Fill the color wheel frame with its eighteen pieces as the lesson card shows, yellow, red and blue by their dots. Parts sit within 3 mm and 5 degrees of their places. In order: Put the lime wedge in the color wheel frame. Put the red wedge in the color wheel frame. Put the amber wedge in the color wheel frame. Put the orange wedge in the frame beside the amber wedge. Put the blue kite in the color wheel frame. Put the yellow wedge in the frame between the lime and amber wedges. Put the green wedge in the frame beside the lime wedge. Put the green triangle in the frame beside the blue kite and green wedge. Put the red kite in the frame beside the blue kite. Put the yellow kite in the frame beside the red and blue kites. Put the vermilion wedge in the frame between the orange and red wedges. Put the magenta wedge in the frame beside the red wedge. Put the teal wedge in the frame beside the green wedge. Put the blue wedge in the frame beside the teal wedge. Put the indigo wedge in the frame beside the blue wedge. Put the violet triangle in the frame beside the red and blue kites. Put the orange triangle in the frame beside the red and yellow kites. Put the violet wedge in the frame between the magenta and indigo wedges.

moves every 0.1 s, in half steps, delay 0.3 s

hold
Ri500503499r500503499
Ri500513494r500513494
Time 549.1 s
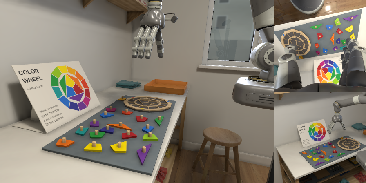C514 R516509450500600500446500416153t500408676i530590678m500590678r470590678e612414448

Ri500520490r500520490
Ri500527483r500527483
Ri500521485r500521485
Ri500514489r500514489
Ri500507494r500507494
hold
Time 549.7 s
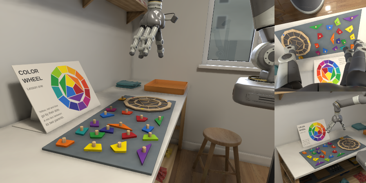C514 R516509450500600500446500416153t500407676i530615665m500590678r470615665e612414448

Rt500501500m500499500
R500506496t500509500m500491500
R499514491t500512500m500488500
R500530480498500499500t500511499m500489499
R501546468t500509499m500490499
R498562458498500499500t500507500m500489500
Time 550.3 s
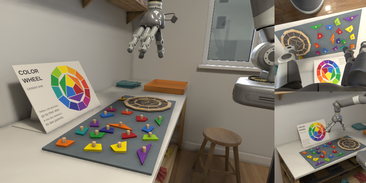C514 R516509450500600500446500416153t500410676i530625657m500587679r470625657e612414448

R499570452496500498500t500507500m500488500
R500576450496500498500t500507500m500488500
R500576450496500498500t500507500m500488500
R499576447t500508500m500488500
R499576447496500500500t500508499m500488500
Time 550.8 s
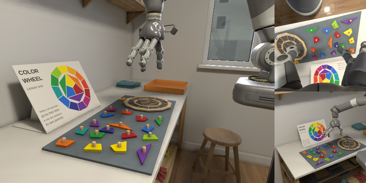C514 R516523440502600498446499416120t500425676i530625657m500568678r470625657e606416448

R499576447t500509500m500488500
R500576450496500500500t500509500m500488500
R500576450t500510500m500488500
R498574449496500498500t500510500m500488500
R498570454t500510500m500488500
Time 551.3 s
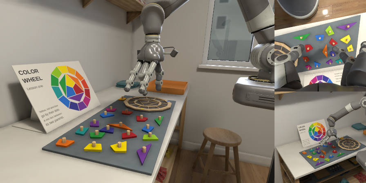C514 R516545426503600495446498416090t500436676i530625657m500549678r470625657e594421448

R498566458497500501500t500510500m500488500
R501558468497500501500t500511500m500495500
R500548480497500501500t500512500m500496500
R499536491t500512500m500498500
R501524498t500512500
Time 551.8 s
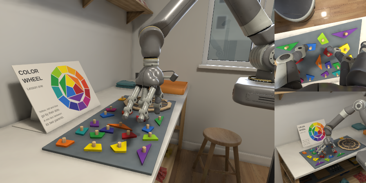C514 R516565412505600493446497416059t500449676i530625657m500531678r470625657e580430445

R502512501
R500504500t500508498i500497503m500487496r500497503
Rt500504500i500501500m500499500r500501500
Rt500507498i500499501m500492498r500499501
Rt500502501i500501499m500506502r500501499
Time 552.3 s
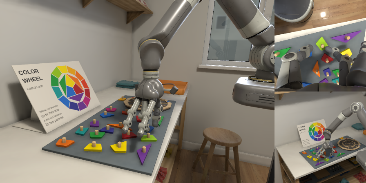C514 R516575409505600492446496416039t500466676i530625657m500527678r470625657e574434444

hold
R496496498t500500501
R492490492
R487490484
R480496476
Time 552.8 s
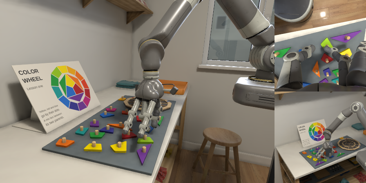C514 R516575409505600492446496416030t500471676i530623659m500524678r470623659e574434444

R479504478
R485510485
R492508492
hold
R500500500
